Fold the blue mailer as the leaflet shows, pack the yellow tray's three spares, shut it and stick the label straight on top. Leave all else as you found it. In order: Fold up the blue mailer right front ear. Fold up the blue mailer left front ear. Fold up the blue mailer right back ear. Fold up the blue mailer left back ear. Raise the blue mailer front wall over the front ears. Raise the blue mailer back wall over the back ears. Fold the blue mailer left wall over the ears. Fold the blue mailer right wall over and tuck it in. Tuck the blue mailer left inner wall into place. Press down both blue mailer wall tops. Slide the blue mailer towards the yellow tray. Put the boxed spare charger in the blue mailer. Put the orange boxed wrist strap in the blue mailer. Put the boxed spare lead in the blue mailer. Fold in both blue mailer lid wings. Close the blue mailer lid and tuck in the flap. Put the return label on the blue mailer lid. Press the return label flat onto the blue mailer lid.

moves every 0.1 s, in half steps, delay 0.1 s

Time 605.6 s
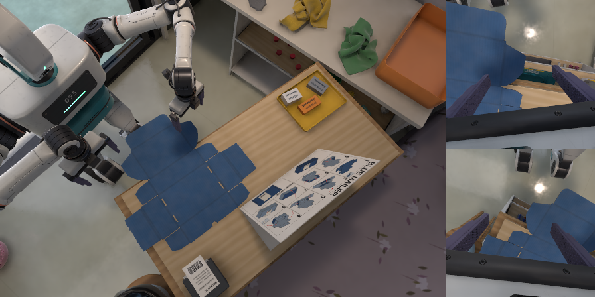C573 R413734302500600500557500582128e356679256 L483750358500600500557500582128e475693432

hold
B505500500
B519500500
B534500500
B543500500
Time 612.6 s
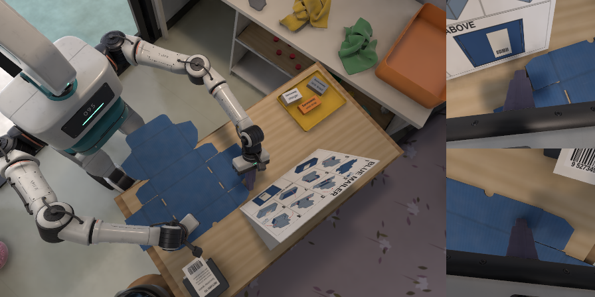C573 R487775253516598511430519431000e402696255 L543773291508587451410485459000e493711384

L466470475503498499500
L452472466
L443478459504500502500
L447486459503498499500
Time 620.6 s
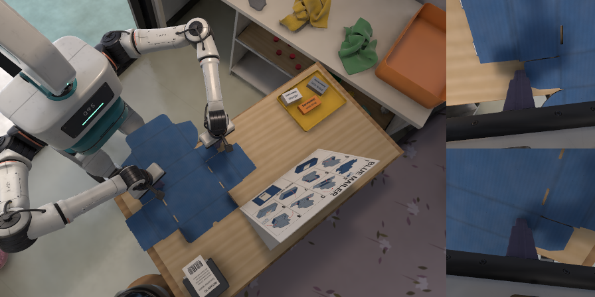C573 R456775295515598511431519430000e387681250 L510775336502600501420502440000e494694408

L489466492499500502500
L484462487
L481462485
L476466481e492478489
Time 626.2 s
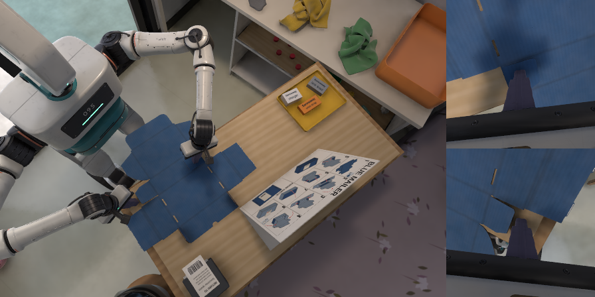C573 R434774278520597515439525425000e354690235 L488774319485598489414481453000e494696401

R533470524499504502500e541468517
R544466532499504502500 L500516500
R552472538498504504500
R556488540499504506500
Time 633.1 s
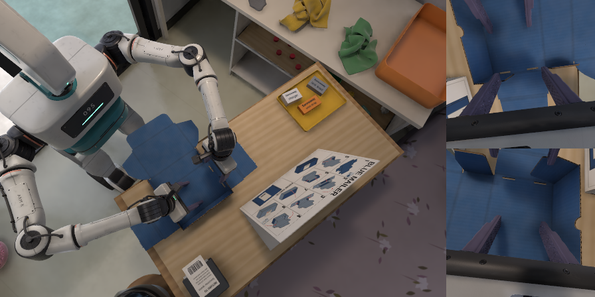C573 R487768285544584533560500420080e386704241 L508757305493599489441504580085e490697383

R500438439497500505500
R534466423496498507500
R556510441496498507500
R561550469497500505500
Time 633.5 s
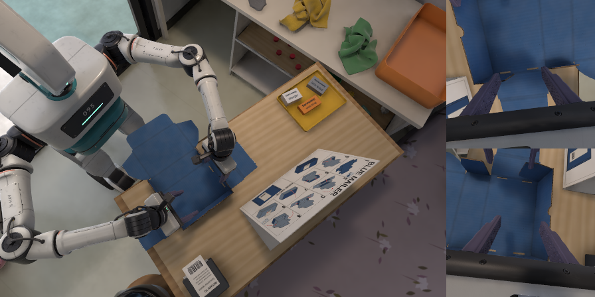C573 R486754273542585531560499420080e384700241 L508757305493599489440504580085e490697383

R559576499
R548584516
R528558515
hold
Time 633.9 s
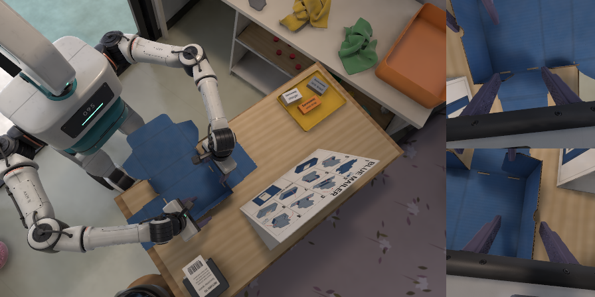C573 R496765271539587531561501420080e396707247 L508757305493599489440504580085e490697383

R504504500
hold
hold
hold
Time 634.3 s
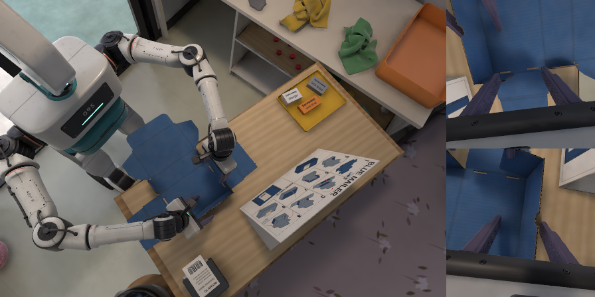C573 R499770272540587530560500420080e397708247 L508757305493599489440504580085e490697383

R504506497
R505508496
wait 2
R503504499500500500460
R503504499500500500460
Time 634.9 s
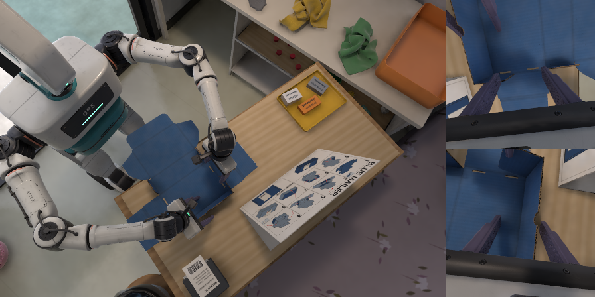C573 R499770272540587530560500420080e397708247 L508757305493599489440504580085e490697383

R504504497502500501460
hold
R503504499499500502460
R503504499499500502460
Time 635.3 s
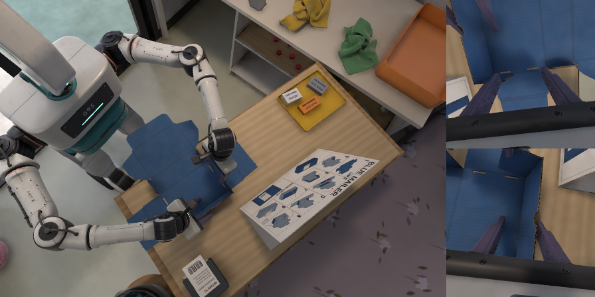C573 R499770272540586530560500420063e397709247 L508757305493599489440504580085e490697383

R502504501500500500460
hold
hold
hold
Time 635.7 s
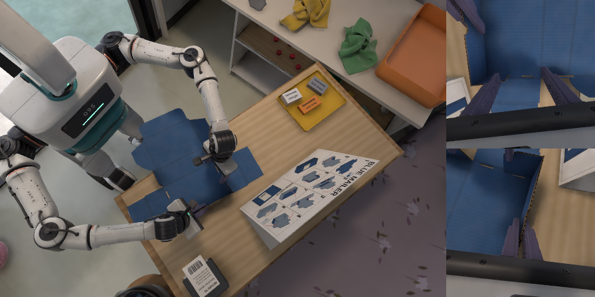C573 R499770272540587530559500420007e397708248 L508759305492599490440503580085e490698382

L501512503
L498492508e497488496
L493466514
R506502514498488499500 L480462542502492501500
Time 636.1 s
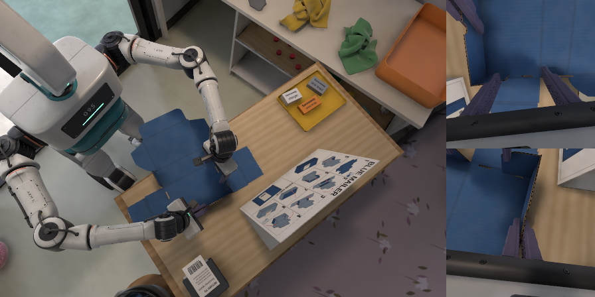C573 R499770272540587530558501419006e397708248 L508759305491599491440502580085e490697382

R515504532500482500500 L465480576502484501500
R523504551500476500500 L453498602501478503500
R525504560498474499500 L444504611501474503500
R524504558499474497500 L437504607502474501500e501492615
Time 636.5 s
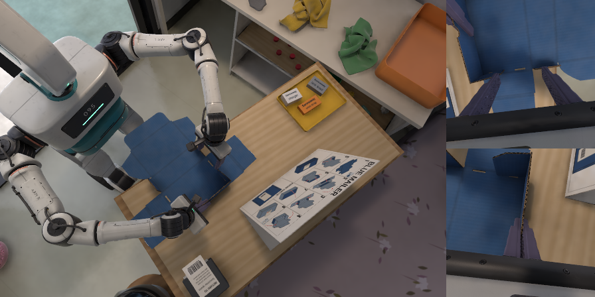C573 R501770277537587534566501425003e403710252 L502753317492599491434501575086e493693400

R522502552499478497500 L435504595502476501500e492494602
R515502535499486497500 L451504563501484503500e494502564
L479504527e497502523
hold
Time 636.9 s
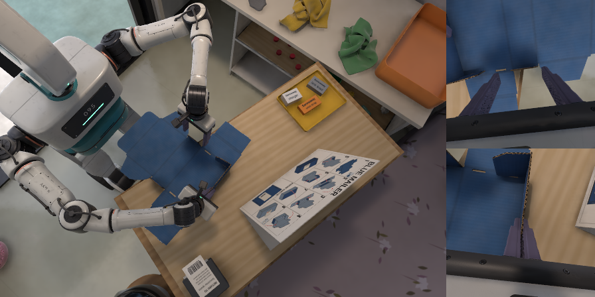C573 R506770289530587540579500439002e410711260 L488754339494599489421502561086e492692421

hold
R501506498 L498524499
R502508496 L497548496
L497556496
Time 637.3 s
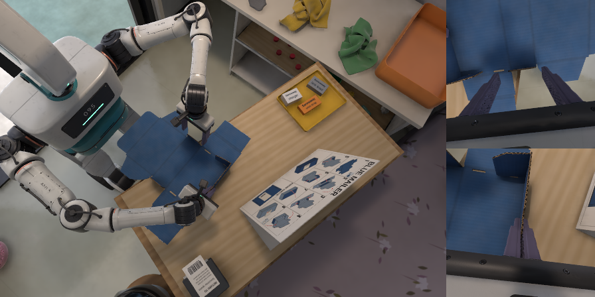C573 R506770289530587540580500439002e410711260 L488756340493599490421500561086e492693421

L500552496
L506534492
L515514488
L518494487
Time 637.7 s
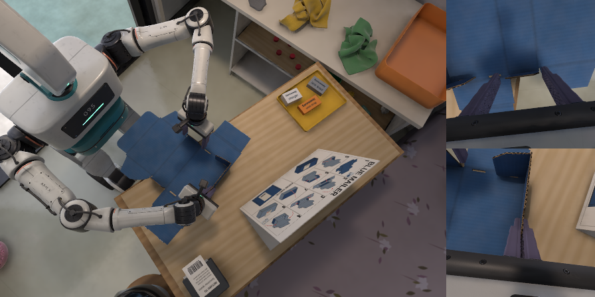C573 R506770289530587540580500439002e410711260 L488766339493599490421500561086e493697420

L518480487
R499508502 L522472484
R498508504500496500500 L527470483
L533472476
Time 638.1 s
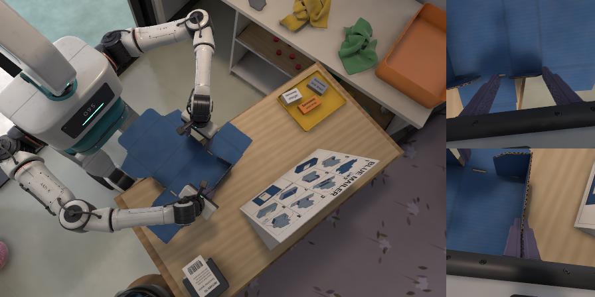C573 R506770289532587539578500438002e410711260 L491764337492599491421499561087e493696417

L537478472
L539484468e499488472
L535490471
L535494471
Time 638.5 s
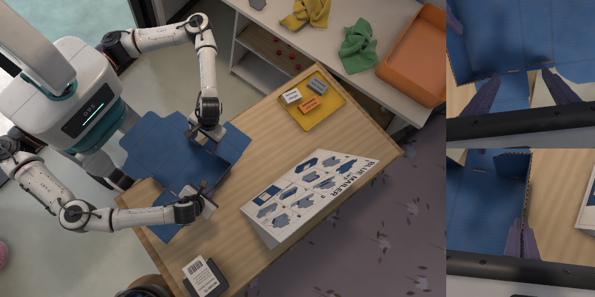C573 R506770289531587539579499438003e410711260 L498758332492599490421499561086e493694412

L535502471
L535508471
L533512472
L529510479
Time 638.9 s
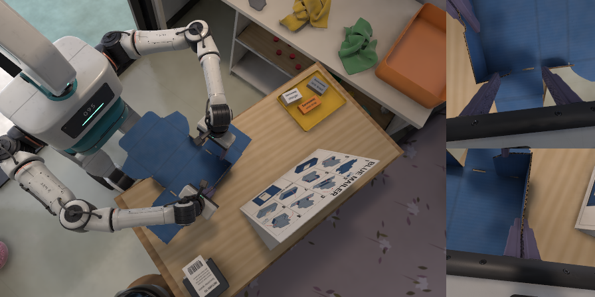C573 R506770289531587539579500438002e410711260 L506758325492599490421499561085e494695404

L528510485
L520516492
L511520497
L507520499
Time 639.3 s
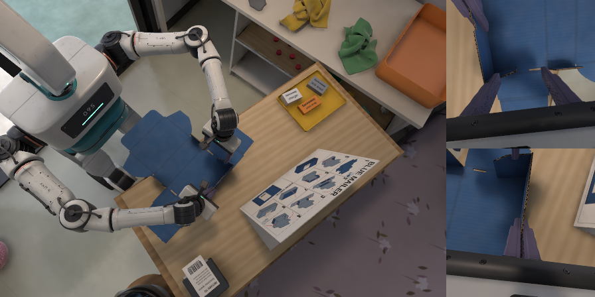C573 R507770289532587539577500437003e410711260 L510758322492599490421500561085e493696400

hold
hold
L495486513504500502500
L481460528
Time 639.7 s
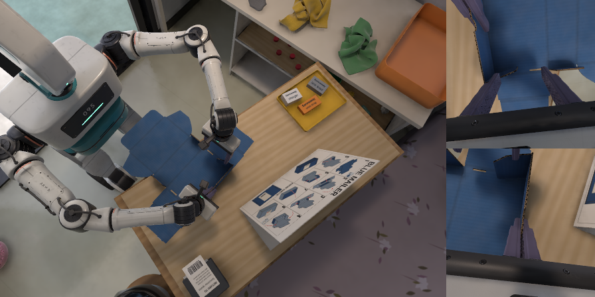C573 R507770289532587539577500437003e410711260 L510758322493599489421501561085e494696401

L454464546502504501500
L435492563e497488575
L429508571501504503500e495496579
L433508564501506503500e494502571
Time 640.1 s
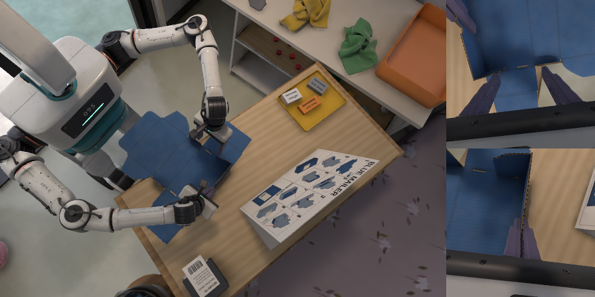C573 R506770289531587539579500439002e410711260 L501753331493599490422501563086e493692411

L458506541
hold
L497502501
hold
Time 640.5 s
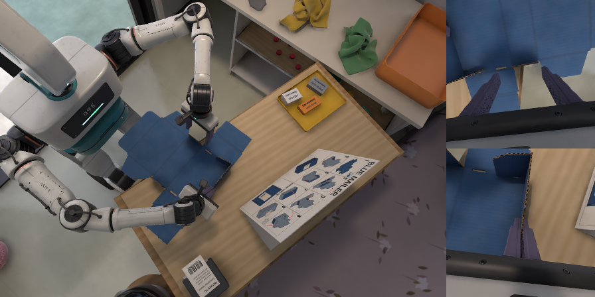C573 R506770289531587539579500439002e410711260 L492754340493599490424501565086e492693421

hold
hold
R500512500 L491522500500496500500
R500514500 L481544497500494500500
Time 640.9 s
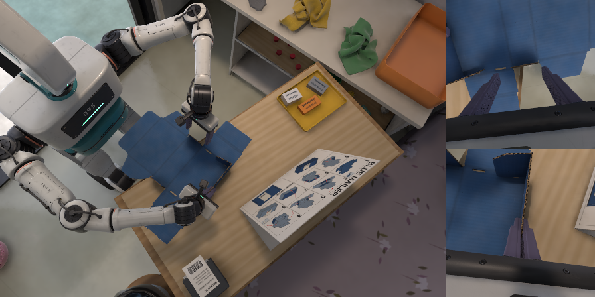C573 R506770289531587539579500439002e410711260 L491754340492599491423500564086e492693421

L485556494500496500500
L495556493500498500500
L507538490
L516518486
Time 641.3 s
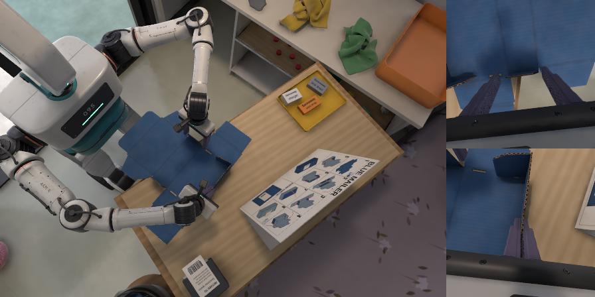C573 R506770289531587539579500439002e410711260 L489766339492599491422500562086e493697420

L518502487
L516492490
L519484490
L521480486
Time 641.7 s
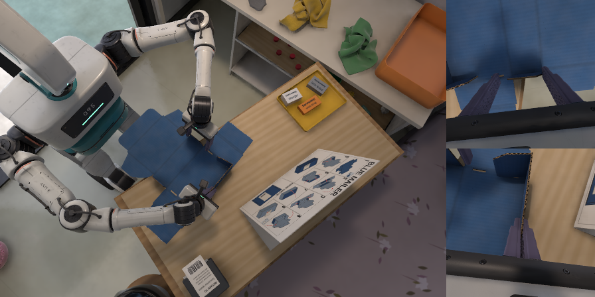C573 R507770289532587539578499437002e410711260 L491766337492599491422499562087e494698418

L524476483
L526474480
L520484483
hold
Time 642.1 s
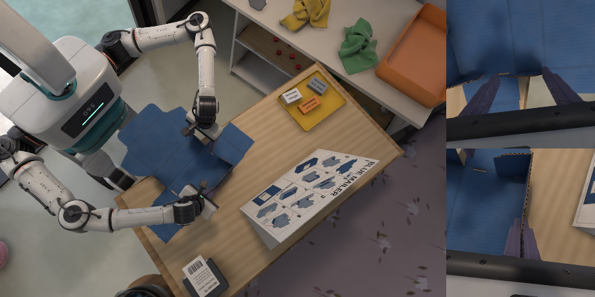C573 R507770288533586538577498436003e410711260 L495761335491599492422498562087e494696415

L510500494
hold
L510500494
L518496491497504496500
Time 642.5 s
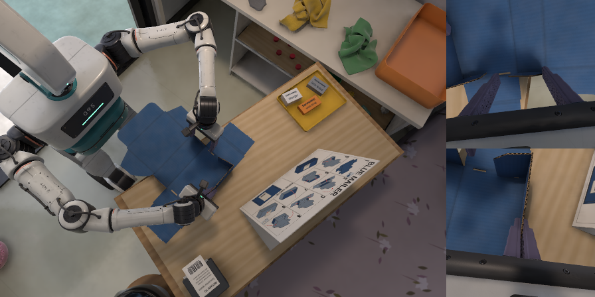C573 R507770288533586538577499436003e410711260 L495760335491599492422498562087e494696415

L530490486497508496500
L534488477e498490483
L535488471
L537492468496498495500
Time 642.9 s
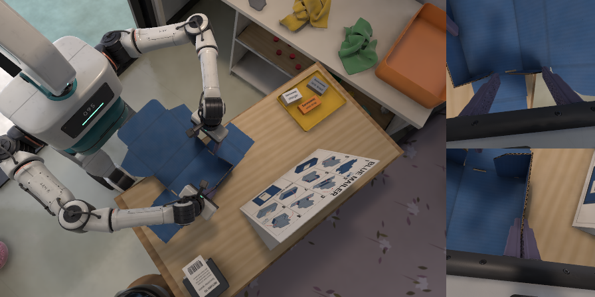C573 R507770288533586538577498436003e410711260 L500758332490599492424498565087e493695412

L536500469
R497512501 L534500470
R497510501 L534504470498498499500
L531512471
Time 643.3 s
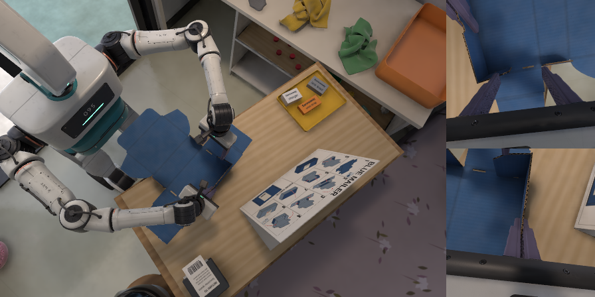C573 R506770289531586539579499438002e410711260 L506757326492599491424500565086e494695405

L528516476501498498500
L523512483
L519512490
L513516496
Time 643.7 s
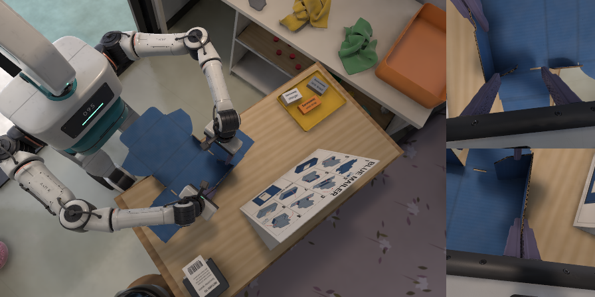C573 R507770288532586539577500436003e410711260 L511758321492599491423500564085e493696399

L510520498
hold
L509520500502498501500
hold
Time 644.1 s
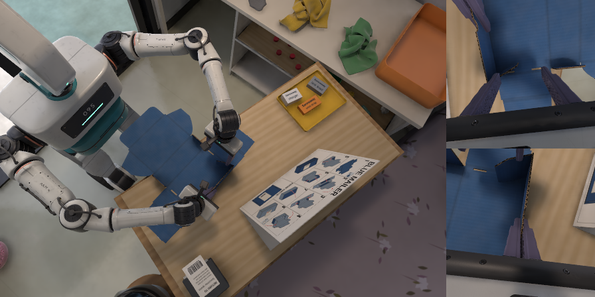C573 R507770288532586539577500436003e410711260 L512758321493599490423501564084e493696399

hold
L492488516
L473462535
L444464552502498501500
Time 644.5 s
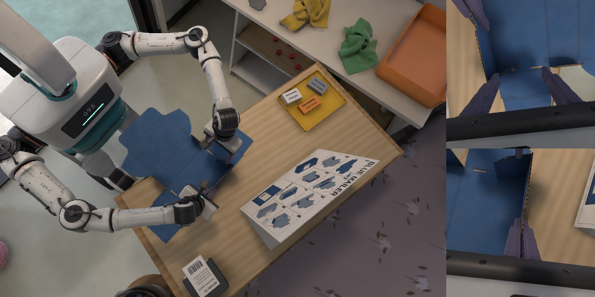C573 R507770289531586539578500438003e410711260 L510756323493599490423501564086e493696400

L425490567e497484580
L416506574502498501500e494492585
L421508569501498503500e492500575
L450506544501498503500
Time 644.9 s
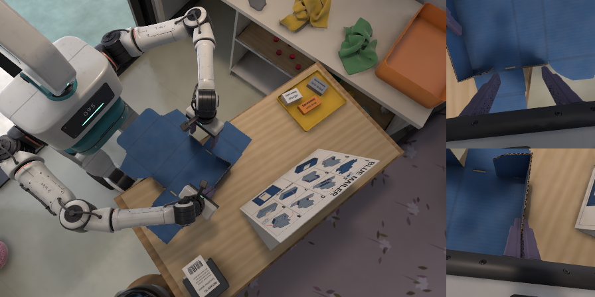C573 R506770289531586540579500438002e410711260 L494753337494599490422501563086e492692416

hold
L497502501
hold
L501504498
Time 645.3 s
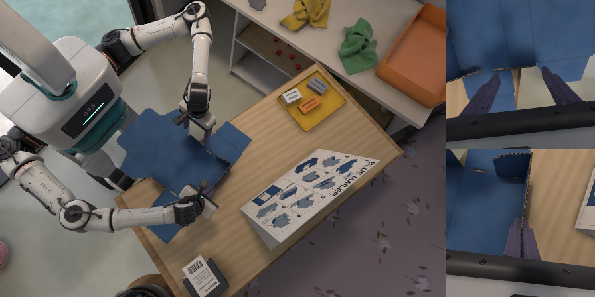C573 R506770289531586540579500438002e410711260 L490754341493599490422501562086e492693422

R498512499 L503520495
R498514499 L503536490
L500548491
L501548494
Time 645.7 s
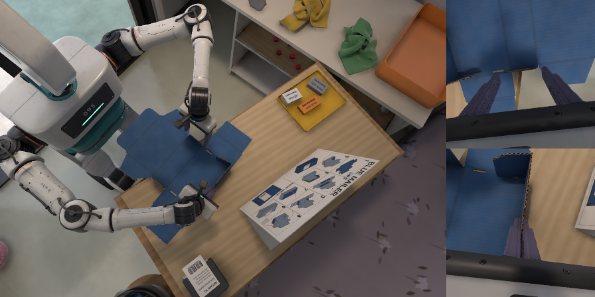C573 R506770289531586540579500438002e410711260 L490759339493599490422500562086e492694421

L509534491
L518516487
L517502489
L518492491
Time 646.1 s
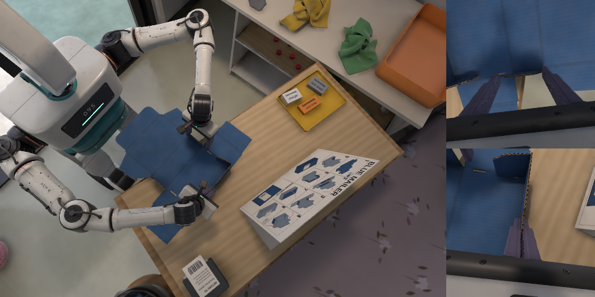C573 R506770289531586539579500438002e410711260 L492765338492599491422500562087e493697419

L521486491
L524484488
R496514503 L530480486
L534480482
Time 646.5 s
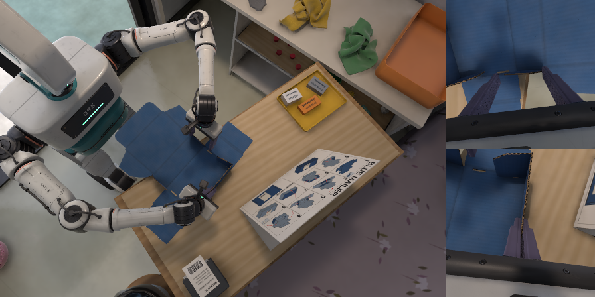C573 R507770289532586539578499437003e410711260 L494763336491599491422499562087e493697417

L536482478
L536488478
L526496484
L515504492
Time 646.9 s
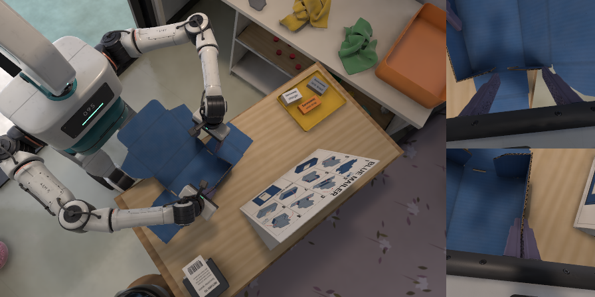C573 R507770289532586539578499437003e410711260 L501757333491599491422498562087e494695413

hold
hold
L515504485497502496500e498492490
L522502471
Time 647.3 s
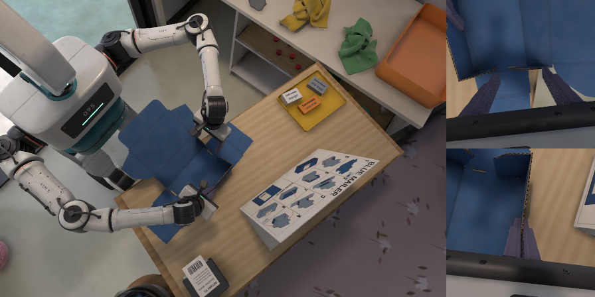C573 R507770289532586539578499437003e410711260 L501757333490599491422498563087e494695412

L527504465498502495500
L529508466
L523510478
L512510490
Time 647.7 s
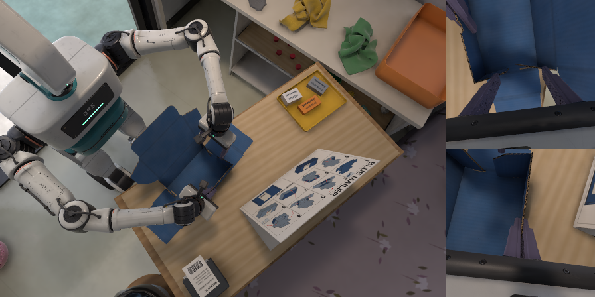C573 R507770289532586539578499437003e410711260 L506756326491599491423499564087e493694405

hold
hold
L510512494507500490500
L518514487515500485500
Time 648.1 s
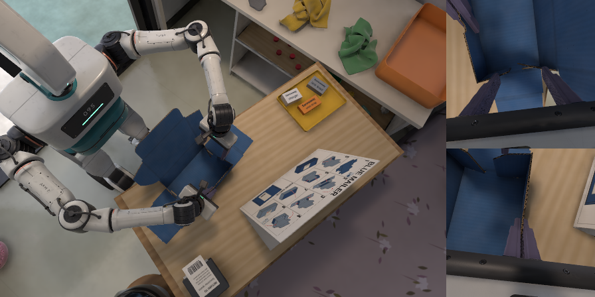C573 R507770289532586539578499437003e410711260 L507757326492599491423499564086e493694404

R495512504 L526518480514500487500
R495510504 L529520479507498490500
L522520484
L514522491
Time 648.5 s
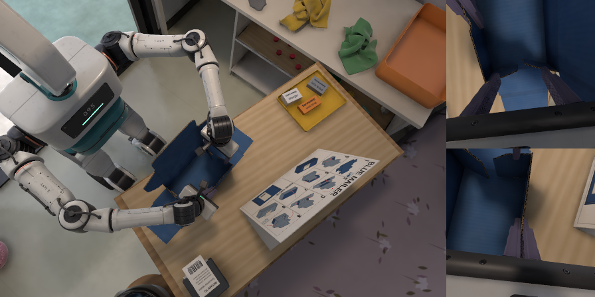C573 R507770289532586539578499437003e410711260 L511758322498600500423499564085e492693394

L512522495
hold
hold
R495508506499492502511 L511520497501500498485
